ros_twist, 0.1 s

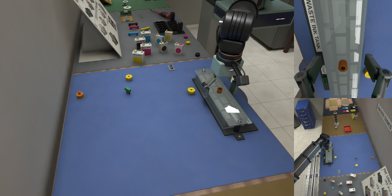R 628 -422 39, 0 0 -100, 0 -100 0, 84. Base. Camera 1093 -734 480, -74 11 -66, 17 98 -2

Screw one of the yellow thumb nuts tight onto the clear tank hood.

twist: {linear: {x: -0.059, y: -0.062, z: 0.129}, angular: {x: 0.00, y: 0.00, z: 0.98}}
gripper: {position: 0.084}
cmd_vel: {linear: {x: 0.000, y: 0.000}, angular: {z: 0.00}}
